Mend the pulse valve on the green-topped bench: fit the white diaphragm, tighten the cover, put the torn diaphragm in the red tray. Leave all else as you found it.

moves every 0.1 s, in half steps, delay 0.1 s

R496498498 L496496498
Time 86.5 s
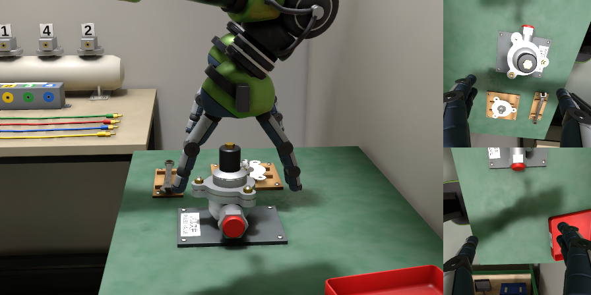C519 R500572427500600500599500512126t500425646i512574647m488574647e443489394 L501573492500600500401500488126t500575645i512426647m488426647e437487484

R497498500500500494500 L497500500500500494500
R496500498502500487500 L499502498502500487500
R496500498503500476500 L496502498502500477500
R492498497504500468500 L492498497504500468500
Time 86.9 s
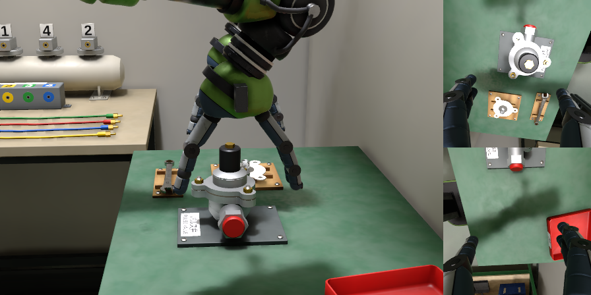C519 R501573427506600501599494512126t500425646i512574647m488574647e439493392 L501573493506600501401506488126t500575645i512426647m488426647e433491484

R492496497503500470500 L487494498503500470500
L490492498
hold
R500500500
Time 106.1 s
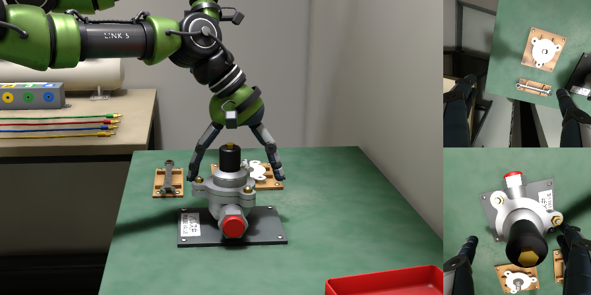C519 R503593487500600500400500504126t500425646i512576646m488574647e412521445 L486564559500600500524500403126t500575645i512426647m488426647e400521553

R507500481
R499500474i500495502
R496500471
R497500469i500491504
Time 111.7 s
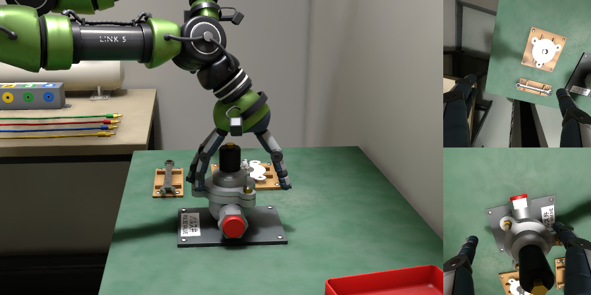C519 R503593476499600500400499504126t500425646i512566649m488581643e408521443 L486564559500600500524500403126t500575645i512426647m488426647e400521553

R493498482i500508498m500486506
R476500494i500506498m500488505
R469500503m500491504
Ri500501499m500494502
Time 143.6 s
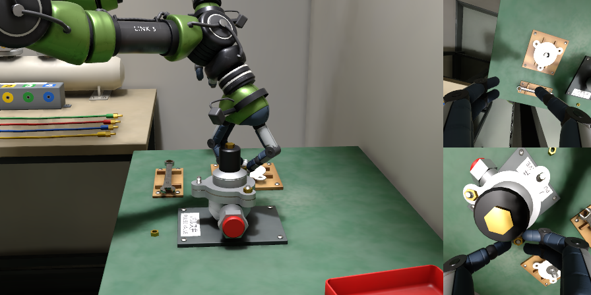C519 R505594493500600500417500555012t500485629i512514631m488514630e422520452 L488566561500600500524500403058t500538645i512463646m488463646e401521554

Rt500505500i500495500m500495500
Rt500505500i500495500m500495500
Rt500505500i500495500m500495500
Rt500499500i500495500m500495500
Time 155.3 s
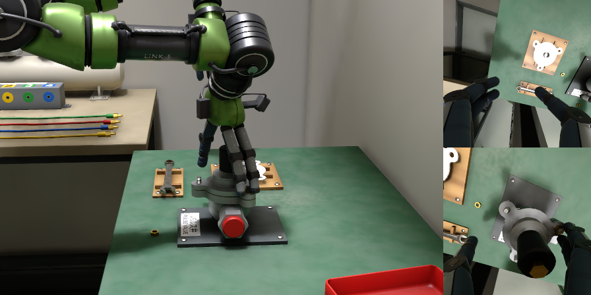C519 R497592486500600499551499414126t500425645i512578644m488575646e424520448 L488566561500600500524500403058t500538645i512463646m488463646e401521554

R516498512i500489505
R519498513m500496502
R523498514i500493503m500493503
R522500516i500498500m500491504
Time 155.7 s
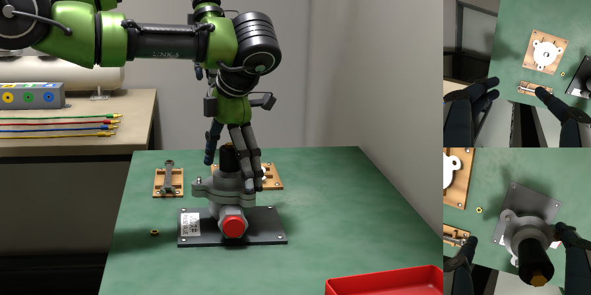C519 R500592488500600499551499414126t500425645i512568649m488581643e427520449 L488566561500600500524500403058t500538645i512463646m488463646e401521554

R520500511i500504498m500489505
R517500496i500506497m500488505
R510500475i500506498m500489504
R488500462m500492503
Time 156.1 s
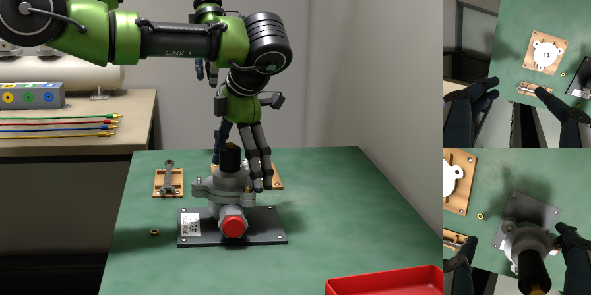C519 R503592488500600500552499414126t500425645i512572647m488572647e430519450 L488566561500600500524500403058t500538645i512463646m488463646e401521554

R465500459
R442500460m500498501
R433500468
R443500489m500499500
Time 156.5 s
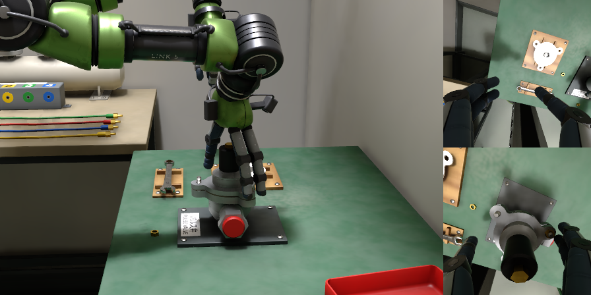C519 R496592481500600500552500414126t500425645i512574646m488569649e422521447 L488566561500600500524500403058t500538645i512463646m488463646e401521554

R460500511m500504498
R484500522m500505498
R503500519m500505498
R515498514
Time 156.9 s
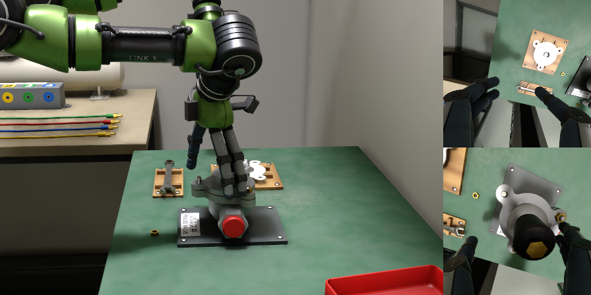C519 R492592483500600500551500414126t500425645i512576646m488572647e418521446 L488566561500600500524500403058t500538645i512463646m488463646e401521554

R519500513i500498501
R522498513i500496502
R523498514i500493503
R522498516i500490504
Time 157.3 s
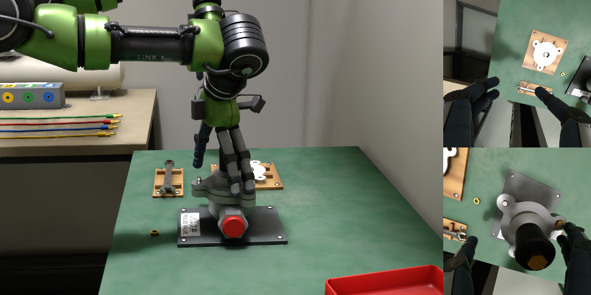C519 R495592485500600500550500414126t500425645i512581644m488574647e422521447 L488566561500600500524500403058t500538645i512463646m488463646e401521554

R519498515i500488505
R517498514i500487505
R516500512i500489504
R520500514i500490503
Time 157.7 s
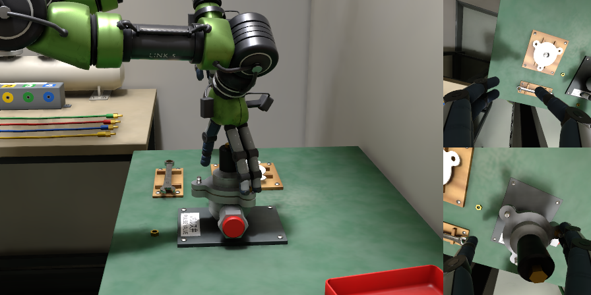C519 R498592487500600499551499414126t500425645i512574647m488579644e425520448 L488566561500600500524500403058t500538645i512463646m488463646e401521554

R522500516i500492503m500494503
R523498517i500497501m500491504
R519498513i500504499m500489505
R517498496i500507498m500487505
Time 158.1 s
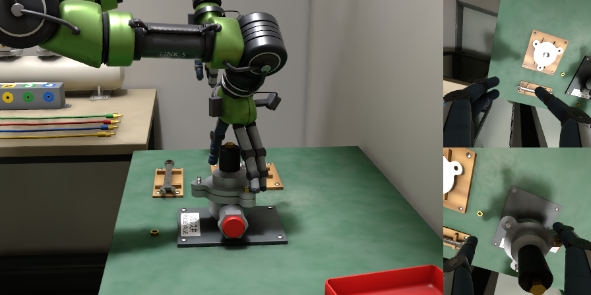C519 R502592489500600500551500414126t500425645i512568649m488578645e429519450 L488566561500600500524500403058t500538645i512463646m488463646e401521554

R510500475m500490504
R488500462m500492503
R465500459
R442500460m500497501
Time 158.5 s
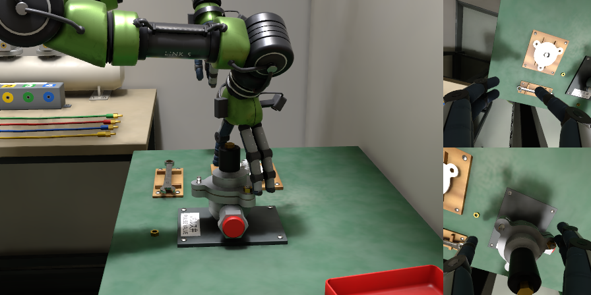C519 R501592484501600500552500414126t500425645i512573647m488571648e428520449 L488566561500600500524500403058t500538645i512463646m488463646e401521554

R433500468m500498501
R443500489m500501500
R460498511m500504498
R484500522m500505498
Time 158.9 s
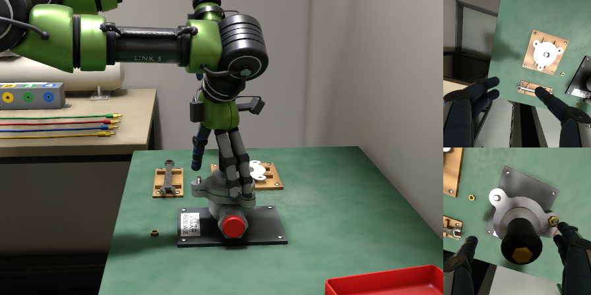C519 R492592481501600500552500414126t500425645i512574647m488570648e418521446 L488566561500600500524500403058t500538645i512463646m488463646e401521554

R504500520
R516500515
R519500513
R522498513i500496501
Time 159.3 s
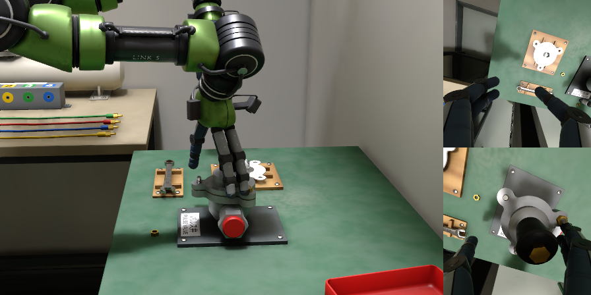C519 R493592484500600499551499414126t500425645i512580644m488574647e420521447 L488566561500600500524500403058t500538645i512463646m488463646e401521554

R523498514i500493503
R522498516i500490504
R519498515i500488505
R517498514i500487505
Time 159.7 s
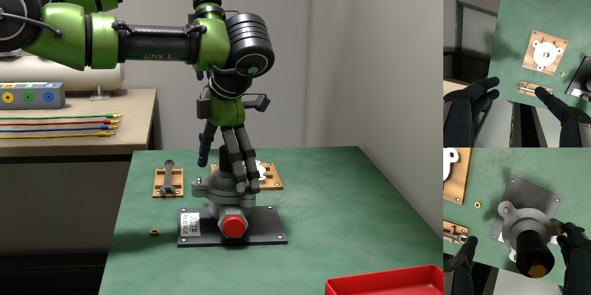C519 R497592486500600500551499414126t500425645i512579645m488575646e424520448 L488566561500600500524500403058t500538645i512463646m488463646e401521554

R516500512i500488504
R520500514i500490503
R522498516m500494503
R523498517i500497501m500491504
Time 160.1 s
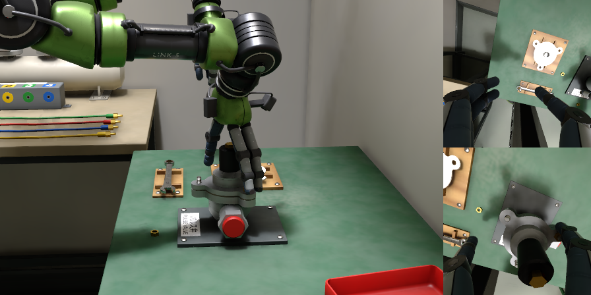C519 R500592488500600500551499414126t500425645i512568648m488582643e427520449 L488566561500600500524500403058t500538645i512463646m488463646e401521554

R519498513i500505499m500488505
R517500496i500507498m500487505
R512500477m500489504
R509500474
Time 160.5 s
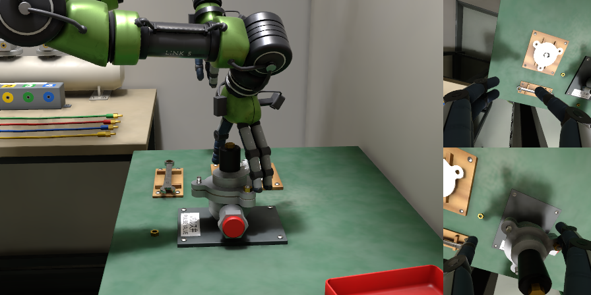C519 R503592488500600500552499414126t500425645i512573647m488572647e430519450 L488566561500600500524500403058t500538645i512463646m488463646e401521554

hold
hold
Rm500499500
Rm500501499
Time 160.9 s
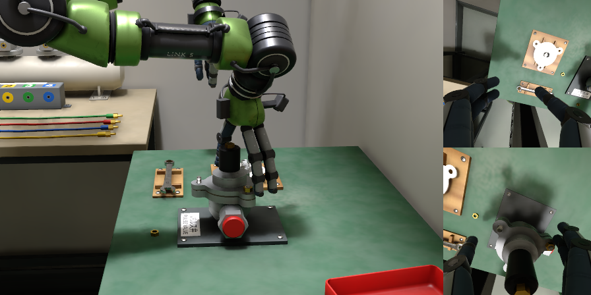C519 R504592486500600500552500414126t500425645i512574647m488568649e431519450 L488566561500600500524500403058t500538645i512463646m488463646e401521554

Rm500503499
R486498493m500505498
R469498482
R448498471m500504499
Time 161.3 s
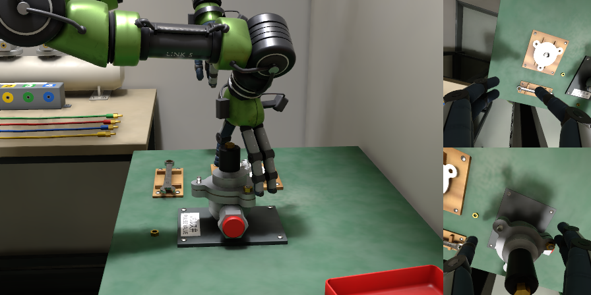C519 R502592485500600500552500414126t500425645i512574647m488572647e429520449 L488566561500600500524500403058t500538645i512463646m488463646e401521554

R436500466
R438498477m500501500
R452500499
R473500518
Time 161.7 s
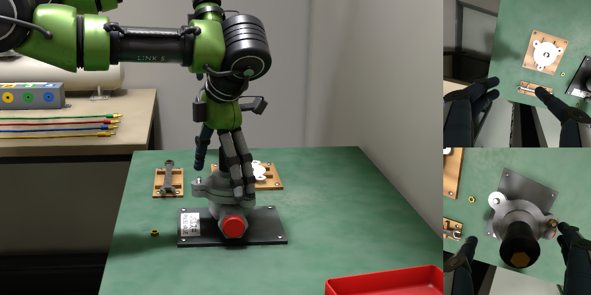C519 R492592481501600500552500414126t500425645i512574647m488574647e419521446 L488566561500600500524500403058t500538645i512463646m488463646e401521554

R497500521
R510500518
R516498512
R519498513
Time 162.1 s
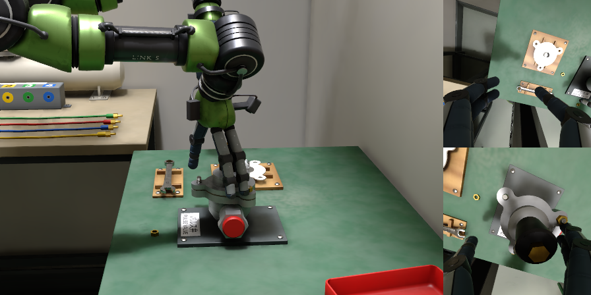C519 R492592484500600499551499414126t500425645i512579644m488574647e419521447 L488566561500600500524500403058t500538645i512463646m488463646e401521554

R523498514i500494503
R522498516i500492504
R522498516i500489505
R519498515i500487505
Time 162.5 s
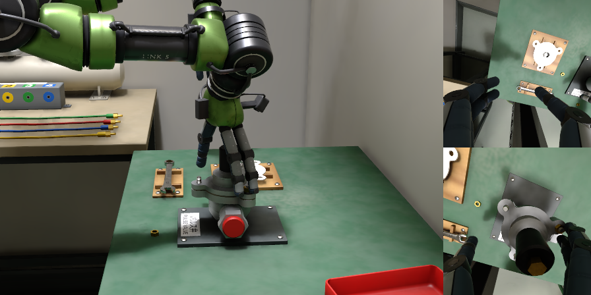C519 R496592486500600500551500414126t500425645i512580644m488574647e423520448 L488566561500600500524500403058t500538645i512463646m488463646e401521554

R517500514i500487505
R517500514i500489504
R520498514m500495502
R522498516m500492503
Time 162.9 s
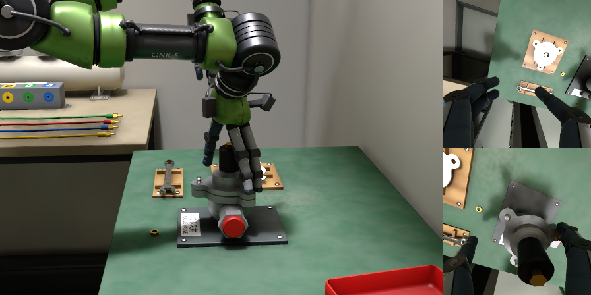C519 R499592487500600499550499414126t500425645i512569649m488582643e427520449 L488566561500600500524500403058t500538645i512463646m488463646e401521554

R522500516i500502499m500489504
R519500507i500506498m500487505
R515500487m500488505
R501498467m500491504
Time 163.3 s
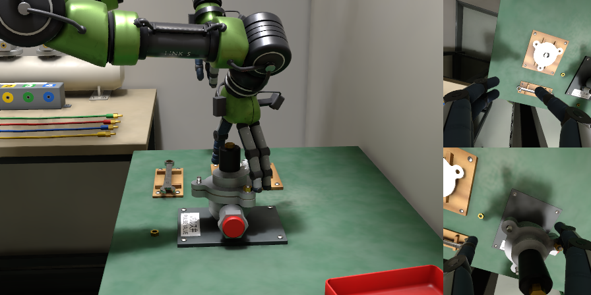C519 R503592489500600500552500414126t500425645i512572648m488573646e430519450 L488566561500600500524500403058t500538645i512463646m488463646e401521554

R477498459i500502499
R452500460
R433500463m500498501
R436500479
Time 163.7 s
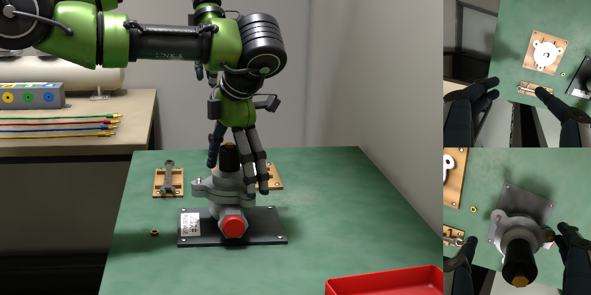C519 R497592482500600500552500414126t500425645i512573647m488569649e423520447 L488566561500600500524500403058t500538645i512463646m488463646e401521554

R450500501m500503499
R473500518m500505498
R497500521m500505498
R512500516
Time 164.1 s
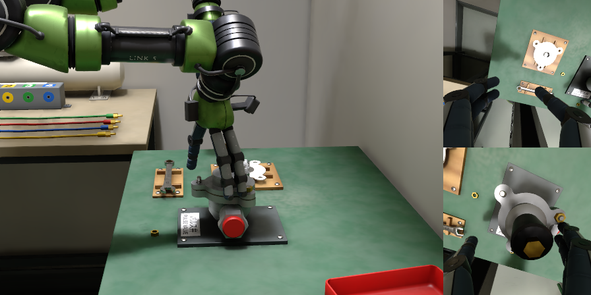C519 R491592483500600500551500414126t500425645i512575646m488572647e418521446 L488566561500600500524500403058t500538645i512463646m488463646e401521554

R517500514
R522498513
R523498514i500496502
R524498516i500492504
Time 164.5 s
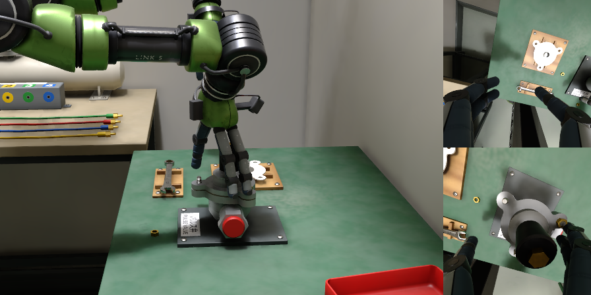C519 R494592484500600500550500413126t500425645i512581643m488573647e421521447 L488566561500600500524500403058t500538645i512463646m488463646e401521554

R520498517i500489505
R519498515i500487505
R516498512i500488505
R519500513i500490504
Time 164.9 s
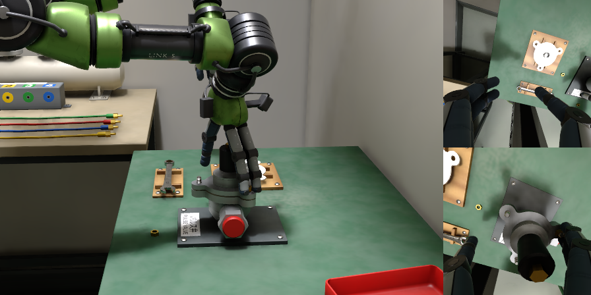C519 R497592487500600499551499414126t500425645i512575646m488578645e425520448 L488566561500600500524500403058t500538645i512463646m488463646e401521554

R522498516i500491503m500495502
R523500517m500493503
R520500517i500501499m500489504
R518500506i500506498m500487505
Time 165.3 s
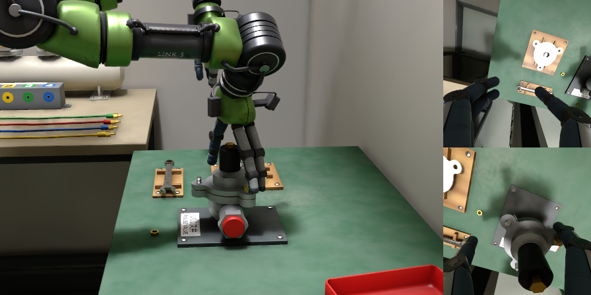C519 R501592489500600500551499414126t500425645i512567649m488580644e429520450 L488566561500600500524500403058t500538645i512463646m488463646e401521554

R514498485m500488505
R501498467m500491504
R477500459i500502499
R452500460
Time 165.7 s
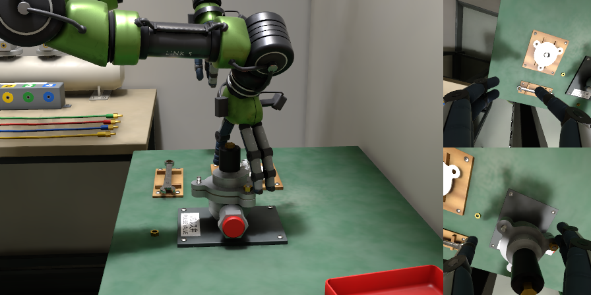C519 R502592485501600500552499414126t500425645i512573647m488570648e429520449 L488566561500600500524500403058t500538645i512463646m488463646e401521554

R433500463m500497501
R436500479m500498500
R452500502m500503499
R475500517m500505498
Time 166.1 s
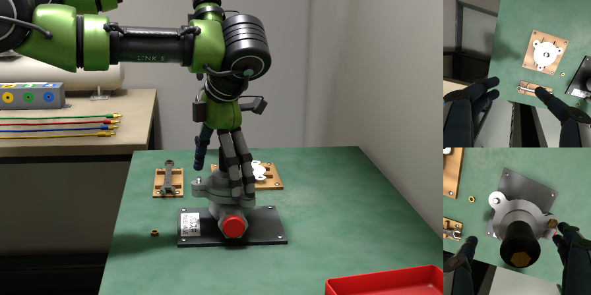C519 R492592481500600500552500414126t500425645i512574646m488569648e418521446 L488566561500600500524500403058t500538645i512463646m488463646e401521554

R497498521m500505498
R510500515
R517500514i500499501m500502499
R522498513
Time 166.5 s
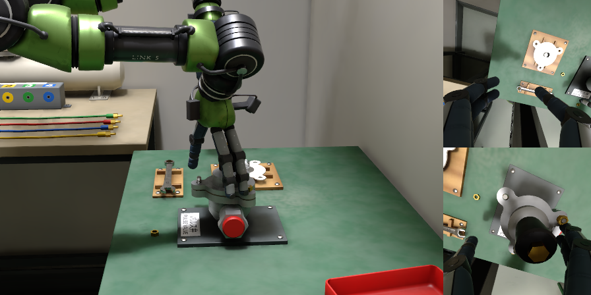C519 R492592483500600499551500414126t500425645i512577645m488573647e419521447 L488566561500600500524500403058t500538645i512463646m488463646e401521554

R524498516i500496502
R522498516i500492504
R519498515i500489505
R517498514i500487505
